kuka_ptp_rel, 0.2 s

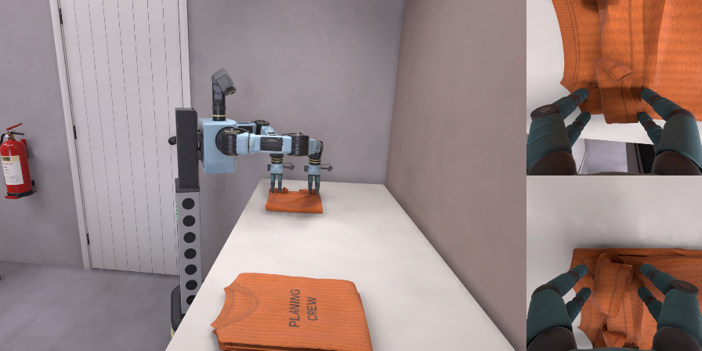R joints 89 19 -100 76 -88 77 -13, 533 -53 55, 2 5 -100, -35 -94 -5, 70, tips 18 -43 131, 19 43 131, -19 42 131, -19 -42 131. L joints 90 20 -101 114 -95 83 -16, 352 14 55, 2 5 -100, -34 -94 -5, 69, tips 19 43 131, 19 -42 131, -19 -42 131, -19 42 131. Torso joints 646. Base. Camera -165 -1599 544, 26 93 -24, 97 -26 1

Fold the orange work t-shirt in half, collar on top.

R: PTP_REL {A1 -0.02, A2 0.27, A3 -0.07, A4 0.43, A5 -0.08, A6 -0.10, A7 0.17}
R: GRIP(70.0)
L: PTP_REL {A1 -0.02, A2 0.21, A3 -0.06, A4 0.30, A5 -0.10, A6 -0.02, A7 0.11}
L: GRIP(69.4)
